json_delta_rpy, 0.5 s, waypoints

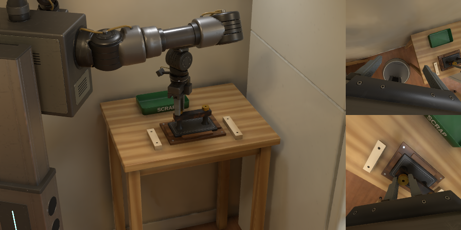R 386 -406 902, 0 0 -100, 99 -16 0, 27. L 336 19 1172, 34 0 -94, 1 -100 0, 110. Base. Camera -1361 -798 1930, 84 20 -51, 23 -97 -1

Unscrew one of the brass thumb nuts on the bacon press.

{"right": {"position": {"x": 0.7, "y": 0.6, "z": -0.2}, "rotation": {"roll": 0.2, "pitch": -0.1, "yaw": 47.1}, "grip": 0.19}, "left": {"position": {"x": 0.4, "y": 0.5, "z": -0.6}}}
